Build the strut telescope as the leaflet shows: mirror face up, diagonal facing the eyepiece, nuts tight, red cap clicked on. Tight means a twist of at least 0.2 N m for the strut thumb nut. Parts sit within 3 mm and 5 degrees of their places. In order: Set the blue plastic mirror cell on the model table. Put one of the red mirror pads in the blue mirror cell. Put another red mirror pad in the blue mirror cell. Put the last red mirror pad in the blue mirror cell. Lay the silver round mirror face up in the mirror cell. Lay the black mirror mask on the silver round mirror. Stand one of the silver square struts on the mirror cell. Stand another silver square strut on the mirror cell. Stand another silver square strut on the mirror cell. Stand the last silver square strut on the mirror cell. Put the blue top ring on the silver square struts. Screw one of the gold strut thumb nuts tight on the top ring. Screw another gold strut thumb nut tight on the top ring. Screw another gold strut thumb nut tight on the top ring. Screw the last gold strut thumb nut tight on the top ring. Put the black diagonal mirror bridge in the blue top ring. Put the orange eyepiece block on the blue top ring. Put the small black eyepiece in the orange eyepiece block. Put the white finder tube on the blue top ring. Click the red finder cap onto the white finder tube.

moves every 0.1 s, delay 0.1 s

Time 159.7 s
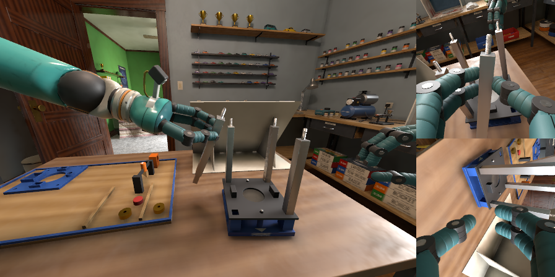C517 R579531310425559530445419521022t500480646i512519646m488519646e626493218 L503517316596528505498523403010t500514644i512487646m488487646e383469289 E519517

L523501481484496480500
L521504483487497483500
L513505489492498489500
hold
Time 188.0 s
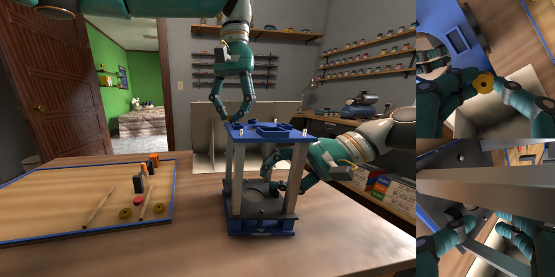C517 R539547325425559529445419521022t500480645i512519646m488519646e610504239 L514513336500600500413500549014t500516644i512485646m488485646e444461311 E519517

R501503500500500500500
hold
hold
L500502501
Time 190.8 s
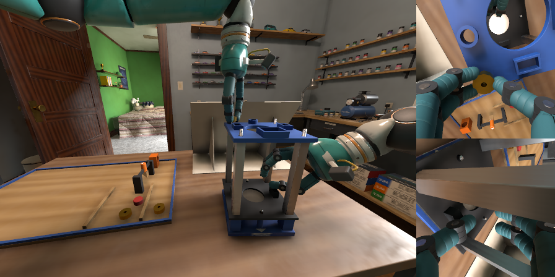C517 R539547325425558530445419521022t500480646i512519646m488519646e610505239 L514513336500600500456500410014t500516644i512485646m488485646e444465311 E519517

L499501501500555500500t500501500i500499500m500499500
L500502500499535500500t500502500i500498500m500498500
L500502500t500502500i500497500m500497500
Lt500503500i500497500m500497500
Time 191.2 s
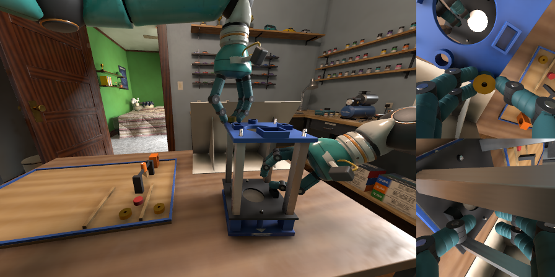C517 R539547325425558530445419521022t500480646i512519646m488519646e610505239 L514514336500600499411500454020t500519645i512482646m488483646e444465311 E519517

L500500501500500500500m500497500
Lt500501500
Lm500499500
hold
L501500500500487500500t500501500i500499500m500499500
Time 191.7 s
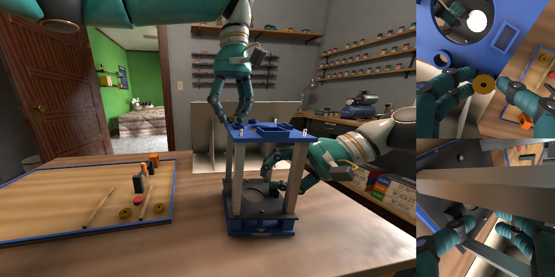C517 R539547325425558530445419521022t500480646i512519646m488519646e611504239 L514514336500600499411500455024t500521645i512480646m488480646e444465311 E519517

Rt500494501 L501500499500463500500i500498500m500498500
L501500499500446500500
L501500500500441500500t500501500
L501500500500441500500
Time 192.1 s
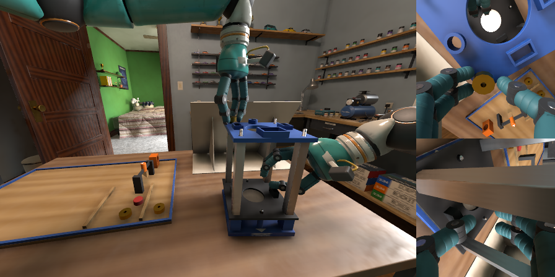C517 R539547325425558530445419521022t500480645i512519646m488519646e610504239 L514513336500600500451500413027t500522645i512479646m488478646e444465311 E519517

L501500500500441500500
L502500500500440500500
L502500501500440500500
L501500501500440500500
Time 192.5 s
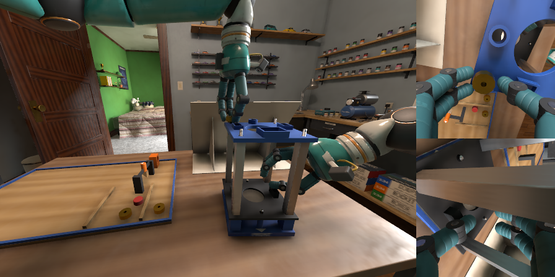C517 R539547325425558530445419521022t500480645i512519646m488519646e610505239 L515513336500600500537500407028t500523645i512478646m488478646e445465311 E519517

Rt500495502 L501501501500441500500
L501501501500441500500
L501500501500440500500
L500500502500440500500
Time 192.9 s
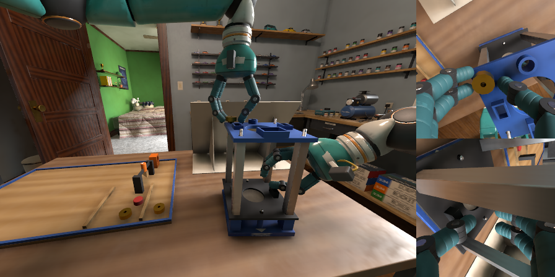C517 R539547325425558530445419521022t500480645i512519646m488519646e610505239 L515513336500600500595500470028t500523645i512478646m488478646e445464311 E519517

L500501502500441500500
L500501501500441500500
L499500501500441500500
L499500501500440500500
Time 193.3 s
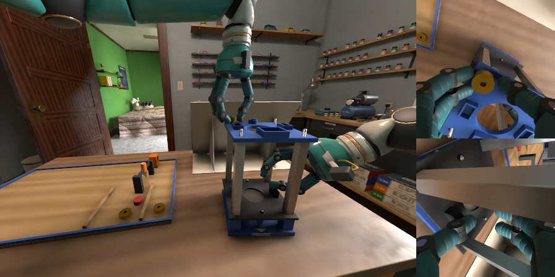C517 R539547325425559530445419521022t500480646i512519646m488519646e610505239 L515513336500600499583500555028t500523645i512478646m488478646e446464311 E519517

Rt500494501 L499500501500440500500
L499500501500440500500
L499500501500441500500e498495500
L499500500500440500500
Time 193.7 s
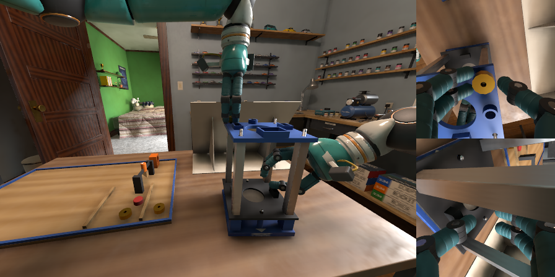C517 R539547325425559530445419521022t500480645i512519646m488519646e610505239 L514513337500600500509500600028t500523645i512478646m488478646e445463311 E519517

L499500500500441500500
L499500500500440500500
L499501500499440500500
L499501499500441500500
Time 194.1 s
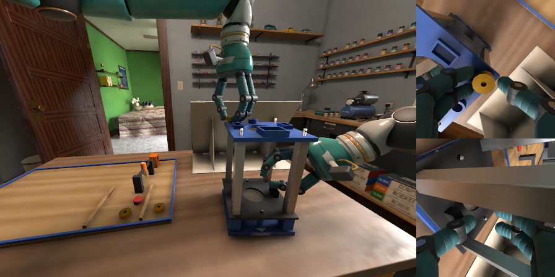C517 R539547325425559530445419521022t500480645i512519646m488519646e611504239 L514513337500600499428500570028t500523645i512478646m488478646e444461311 E519517

L499500499500440500500
L500500499500454500500t500496500i500504500m500504500
L500500500500477500500
Lt500496500m500504500
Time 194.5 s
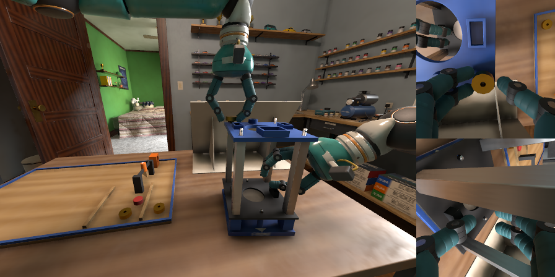C517 R539547325425558530445419521022t500480645i512519646m488519646e611504239 L514513336500600499400500503025t500521645i512480646m488480646e444461311 E519517

Lt500501500i500499500m500499500
Lt500489496i500508498m500508498
Lt500478490i500517494m500517494
Lt500471484i500524490m500523490
Lt500474486i500522491m500521491
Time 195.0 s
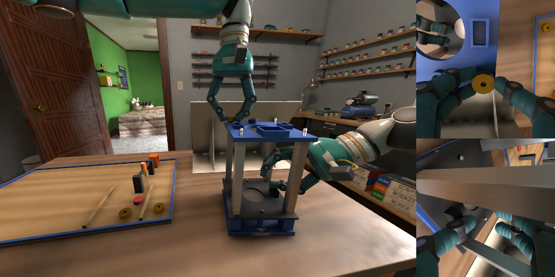C517 R539547325425558530445419521022t500480645i512519646m488519646e611504239 L513513336500600499400500501018t500517644i512482646m488483646e444461311 E519517

L501500500500513500500t500475487
L501500501500537500500t500477489i500521492m500519493
L501500501500553500500i500520492m500518493
Rt500495502 L500500501500559500500t500478490m500517493
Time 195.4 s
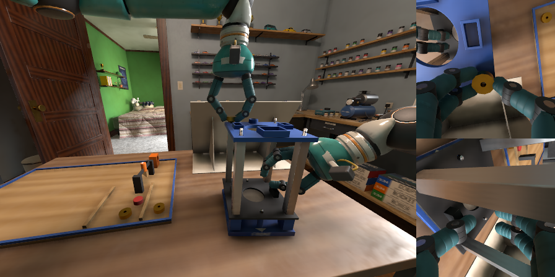C517 R539547325425558530445419521022t500480645i512519646m488519646e611504239 L514513336500600500403500526016t500516644i512483646m488484646e444461311 E519517

L500500501500560500500i500519492
L501500501500560501500t500479491i500518493m500516494
L502500501500559501500t500480491
L502500501500560500500i500517493m500515494
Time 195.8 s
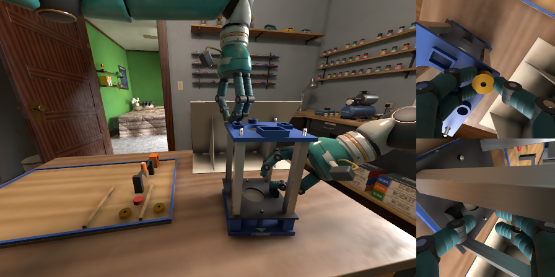C517 R539547325425559530445419521022t500480646i512519646m488519646e611504239 L514513337500600499459501591016t500516644i512483646m488484646e444462311 E519517

R500502500 L501500500500560500500t500481492i500516494m500514495
L501500500500560500500t500482492
L501500499500560500500m500513495
L501500499500560500500t500483493i500515495
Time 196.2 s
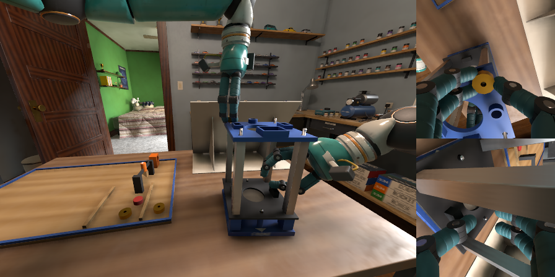C517 R539547325425559530445419521021t500480646i512519646m488519646e611504239 L515513337500600499545501589016t500517644i512482646m488484646e445463311 E519517

L501500499500560500500
Rt500494501 L500500499500560500500t500484493m500512495
L500500499500560500500
L500500499500559500500i500514494
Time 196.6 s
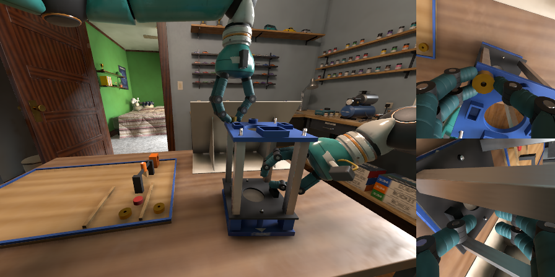C517 R539547325425559530445419521021t500480645i512519646m488519646e611504239 L515513336500600499598501520017t500517645i512482646m488484646e445463311 E519517

L500500499500560500500i500514495
L499500500500560500500t500485494m500511496
L499500500499559500500
L499500499499559500500
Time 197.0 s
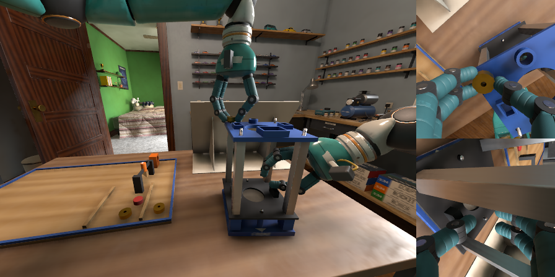C517 R539547325425559530445419521022t500480645i512519646m488519646e611504239 L515513336500600500577500436017t500517645i512482646m488484646e445464311 E519517

L499501499500560500500
Rt500494502 L499500500500560500500
L499500500500560500500
L499501501500559500500
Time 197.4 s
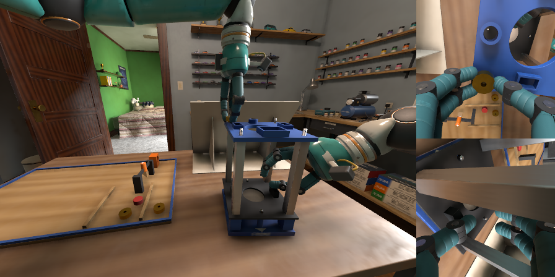C517 R539547325425559530445419521022t500480645i512519646m488519646e611504239 L514513336500600500499500400017t500517645i512482646m488484646e445465311 E519517

L499500501500559500500t500492497i500507498m500506498
L500500501499559500500t500501500i500501500m500501500
L500501501499547500500t500502500i500499500m500499500
L500501500500523500500t500502500i500497500m500497500
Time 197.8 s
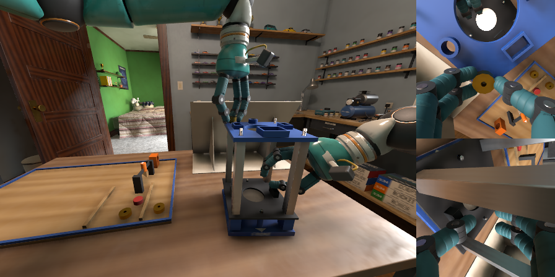C517 R539547325425559530445419521022t500480645i512519646m488519646e611504239 L514513336500600499422500437018t500518645i512482646m488484646e444465311 E519517

Lt500502500i500497500m500496500
L500500500500501500500
hold
L500500501t500501500m500499500
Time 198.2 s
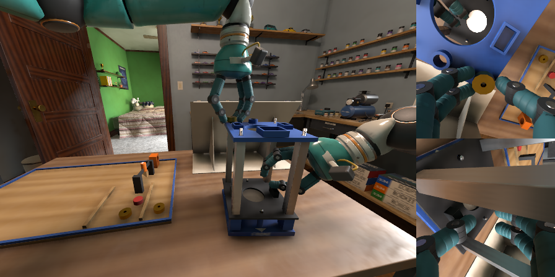C517 R539547325425559530445419521022t500480645i512519646m488519646e611504239 L514513336500600499411500455024t500521645i512479647m488480646e444465311 E519517

Lt500501500m500499500
L500500500500486500500t500502500m500498500
L500500500500463500500i500499500
L501500500500447500500
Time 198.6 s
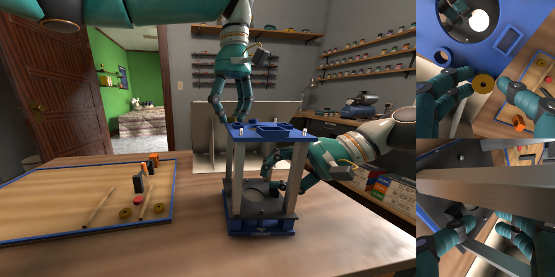C517 R539547325425559530445419521022t500480645i512519646m488519646e611504239 L514513336500600499419500441027t500522645i512478647m488479646e444465311 E519517

L501500500500441500500
L501500500500440500500
Rt500495501 L501500500500440500500
L502500500500441500500
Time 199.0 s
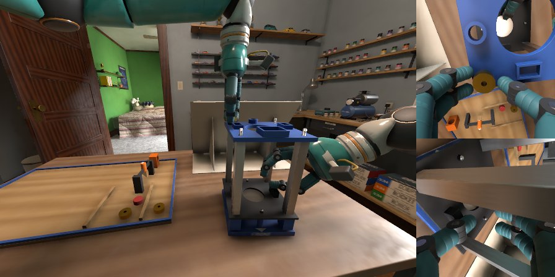C517 R539547325425559530445419521022t500480645i512519646m488519646e611504239 L514513336500600499493499400028t500523645i512478647m488478646e444465311 E519517

L502500500500441500500
L501500501500441500500
L501500502500440500500
L501500501500440500500
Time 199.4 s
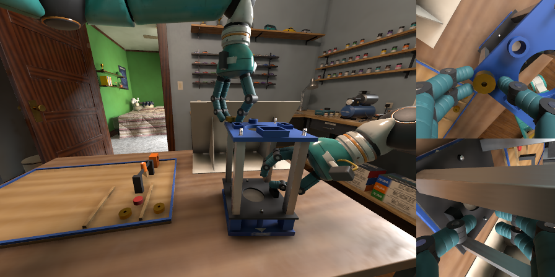C517 R539547325425559530445419521022t500480645i512519646m488519646e611504239 L514513336500600499573500431028t500523645i512478647m488478646e445464311 E519517

L501501501500440500500
L500501502500441500500
L500500502500441500500
Rt500494502 L499500501500440500500
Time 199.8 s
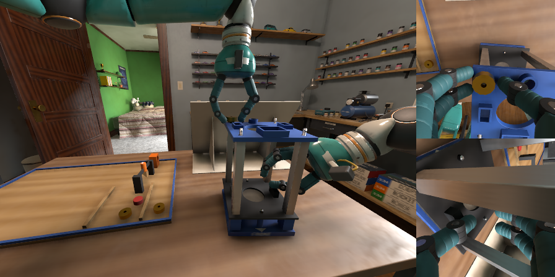C517 R539547325425559530445419521022t500480645i512519646m488519646e611504239 L515513337500600499599500514028t500523645i512478647m488478646e445464311 E519517

L499500501500440500500
L499501501500440500500
L499500501500440500500
L499500501499441500500
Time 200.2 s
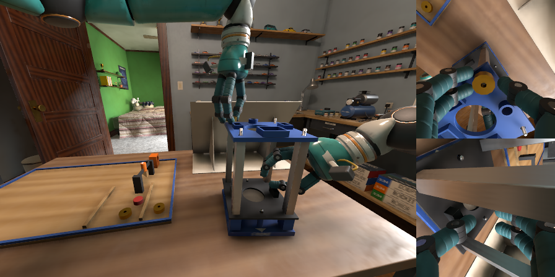C517 R539547325425559530445419521022t500480645i512519646m488519646e611504239 L514514337500600500551500586028t500523645i512478647m488478646e445464311 E519517

L499500501499441500500
L499501500500441500500e499495500
L499500500500440500500
L499500500500440500500
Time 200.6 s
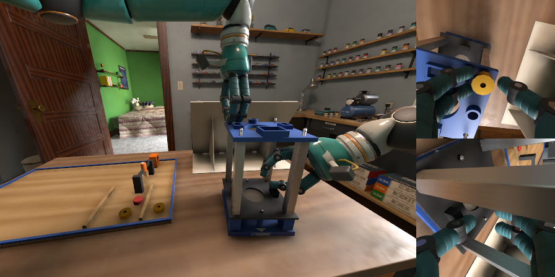C517 R539547325425559530445419521022t500480645i512519646m488519646e611504239 L514514337500600499466501594028t500523645i512478647m488478646e444463311 E519517

L499500500500440500500
L499500499500441500500
L499500499500441500500
L500500499499454500500t500496500i500505500m500504500
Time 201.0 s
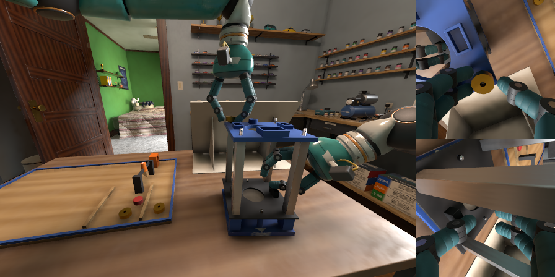C517 R539547325425559530445419521022t500480645i512519646m488519646e611504239 L513513337500600500405500532028t500523645i512478647m488478646e444461311 E519517

L501500500499477500500
L501500500500494500500t500496500i500505500m500504500
Lt500501500i500501500m500499500
Lt500489496i500509497m500508497
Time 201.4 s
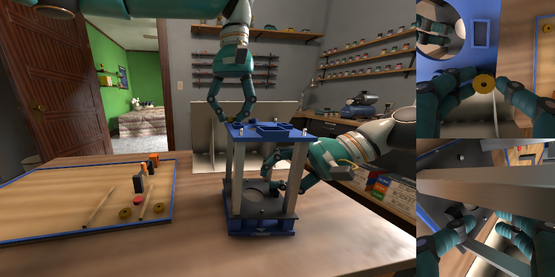C517 R539547325425559530445419521022t500480645i512519646m488519646e611504239 L514513336500600499400500501021t500520645i512482647m488481646e444461311 E519517

Rt500495501 Lt500478490i500517493m500517494
Li500517493
Lt500482492m500515495
L500500501500513500500i500516494m500514495
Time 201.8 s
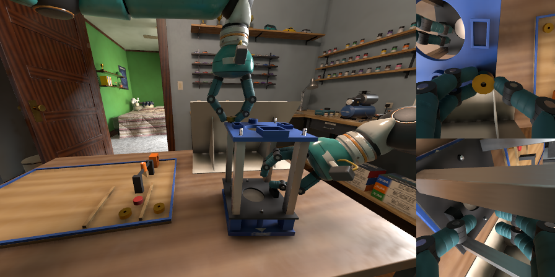C517 R539547325425559530445419521022t500480645i512519646m488519646e611504239 L514513336500600499400500501017t500517644i512483646m488483646e444461311 E519517

L500500501500537500500
L500500501500554500500t500483493i500515495
L500500501500559500500
L501500501500560500500t500480491i500517493m500515494
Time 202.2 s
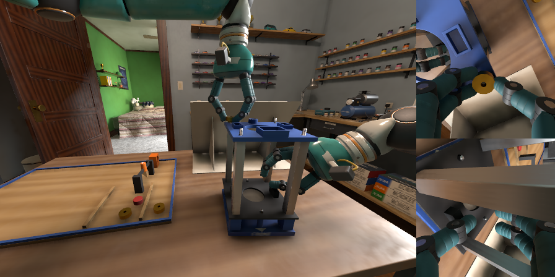C517 R539547325425559530445419521022t500480645i512519646m488519646e611504239 L514513337501600499417501556017t500517644i512483646m488483646e444462311 E519517

L501500501500560501500t500478490i500519492m500517493
L501500501500559501500t500479490
L501500501500560500500i500518493m500516494
L501500500500560499500t500480491
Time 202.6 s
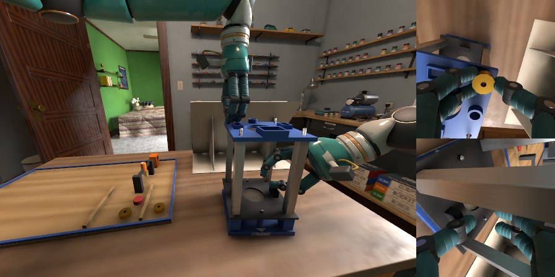C517 R539547325425559530445419521022t500480645i512519646m488519646e611504239 L514513337500600499503501600017t500517644i512483646m488483646e445463311 E519517

Rt500494502 L501500500500559500500
L501500500500559500500
L502500499500560500500
L501500499500560500500
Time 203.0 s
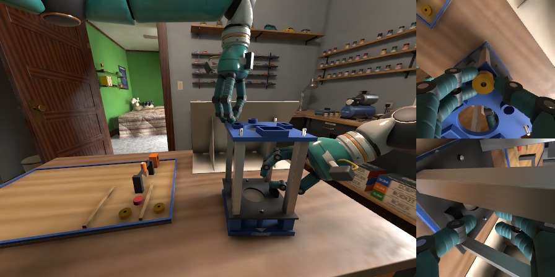C517 R539547325425559530445419521022t500480645i512519646m488519646e611504239 L514514337500600499572501570017t500517644i512483646m488483646e445463311 E519517

L500500499500560500500
L500500499500559499500
L500500499500559499500
L500500499500560500500t500481491i500517493m500515494
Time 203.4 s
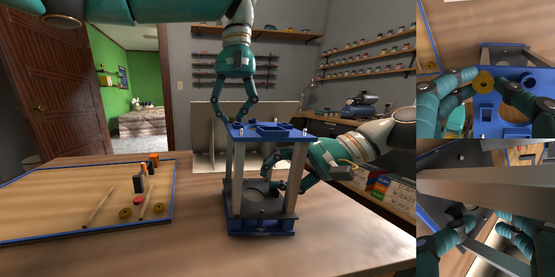C517 R539547325425559530445419521022t500480645i512519646m488519646e611504239 L515514336500600499599500488017t500517644i512483646m488483646e445464311 E519517

L499500500500561500500
L499500500500560500500
L499500500500559500500
L499500500500559500500
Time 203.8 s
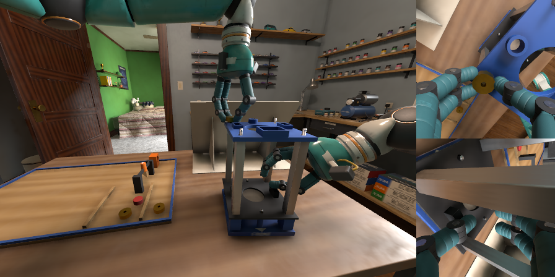C517 R539547325425559530445419521022t500480645i512519646m488519646e611504239 L514514336500600500552500415017t500517644i512483646m488483646e445464311 E519517

L499500500500560500500
L499500500500560500500
Rt500495501 L499500500499559500500
L499500501499559500500t500490496i500509497m500508497
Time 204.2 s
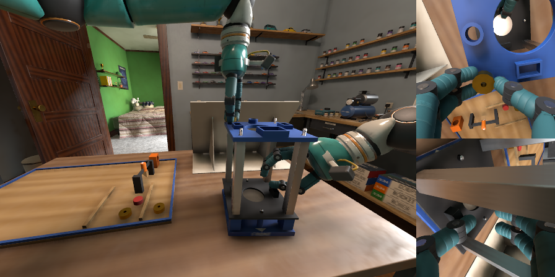C517 R539547325425559530445419521022t500480645i512519646m488519646e611504239 L514514336500600500467500406017t500517644i512483646m488483646e444465311 E519517

L499500501500560500500t500501500i500501500m500501500
L499500501500546500500t500501500i500499500m500499500
L500500500500522500500t500502500i500497500m500497500
L500501500500506500500m500497500
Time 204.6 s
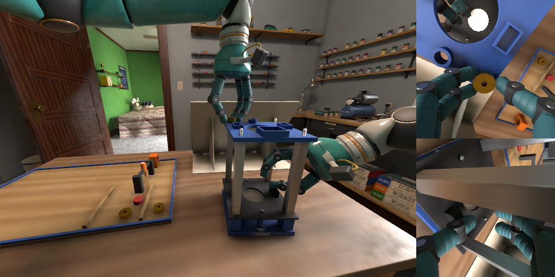C517 R539547325425559530445419521022t500480645i512519646m488519646e611504239 L514513336500600499412500453021t500519645i512481647m488483646e444465311 E519517

Lt500501500
hold
hold
L501500500500475500500
L501500500500450500500i500499500
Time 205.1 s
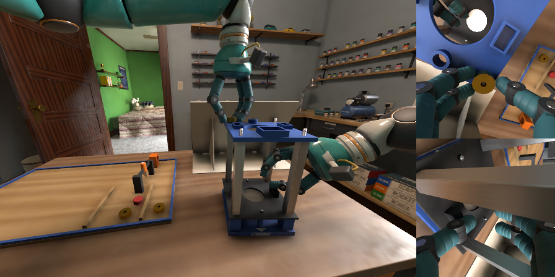C517 R539547325425559530445419521022t500480645i512519646m488519646e611504239 L514514336500600500413500450024t500520645i512480646m488480646e444465311 E519517

L501500499500442500500
Rt500494502 L501500499500441500500t500501500i500498500
L501500500500440500500
L502500500500440500500i500499500
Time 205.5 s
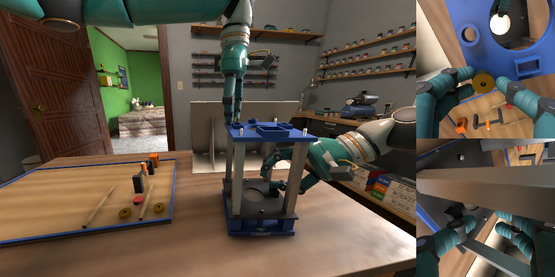C517 R539547325425559530445419521022t500480645i512519646m488519646e611504239 L514514336500600500482500402025t500521645i512479646m488480646e444465311 E519517

L502500500500441500500m500499500
L501500501500441500500t500501500
L501500501500440500500m500498500
L501500501500441500500t500502501m500499501
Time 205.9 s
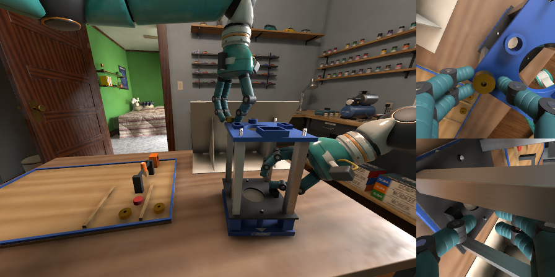C517 R539547325425559530445419521022t500480645i512519646m488519646e611504239 L515514336500600499573500432026t500522645i512478646m488479646e445465311 E519517

L501500502500441500500
L500500502500440500500
L500501502500440500500
Rt500494501 L500501502500440500500
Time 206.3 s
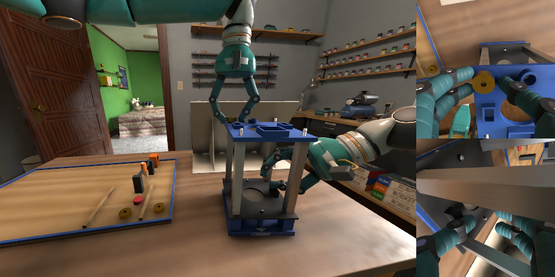C517 R539547325425559530445419521022t500480645i512519646m488519646e611504239 L515514336500600499600500503028t500523646i512478646m488478647e445464311 E519517

L499500501500440500500
L499500501500441500500
L499501501500440501500m500502499
L501501500500441500500
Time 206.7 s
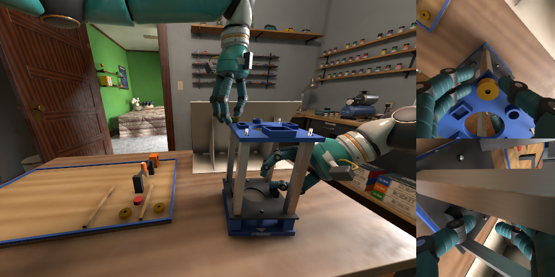C517 R539547325425559530445419521022t500480645i512519646m488519646e611504239 L514514337500600499560501580031t500524646i512478646m488474648e445464311 E519517

L503500499500441500500m500506498
Rt500495502 L503502500500440500500
L503504501500439500500m500506499e499496500
L502505501501440500500m500506500e498496500
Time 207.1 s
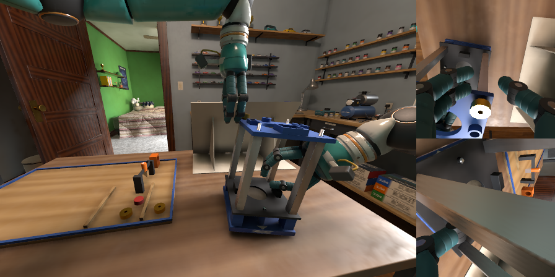C517 R540546323425559531446419522022t500480645i512519646m488519646e610504236 L514513335500600499478501598029t500524646i512478646m488477646e445463311 E519517

L502500500501440500500
L501500500501443500500t500495500i500504500m500502501
L501502501500464500500m500501501
L502502501500487500500t500494500i500505500m500499502
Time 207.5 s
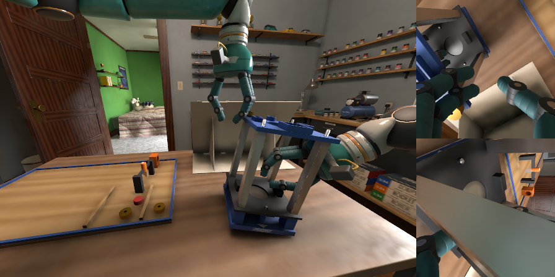C517 R539546326425559530445419521022t500480646i512519646m488519646e611504239 L513513337500600499413501549021t500521646i512480646m488486645e444461311 E519517

Lt500496499i500502500m500498502
L502502501500504500500t500490496i500507498m500503500
L502502502500525500500t500499500i500501500m500495502
L503501502500547501500t500502501m500492503
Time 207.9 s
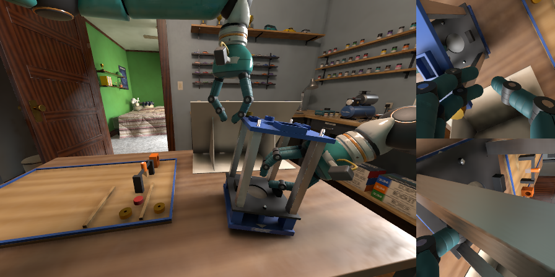C517 R539547325425559530445419521021t500481645i512519646m488519646e611504239 L513513336501600499414501550008t500513644i512485646m488491644e443461311 E519517

L504501501500558501500m500489503
L504501500500561500500m500488504
Rt500494501 L503502500500561500500m500487503
L503501500500561500500m500488503
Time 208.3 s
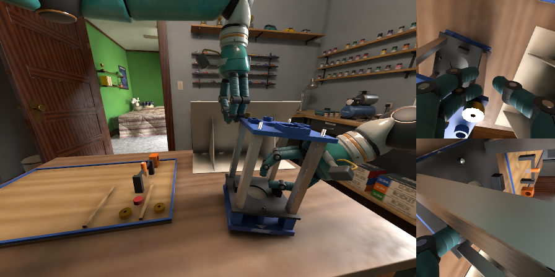C517 R539547325425558530445419521021t500481645i512519646m488519646e611504239 L514513337500600499479501598015t500517645i512484646m488487646e444462311 E519517

L504500499500561500500m500490502
L504500498500561500500
Rt500493501 L504500498500562500500m500497501
Rt500493502 L504500498500561500500m500501500
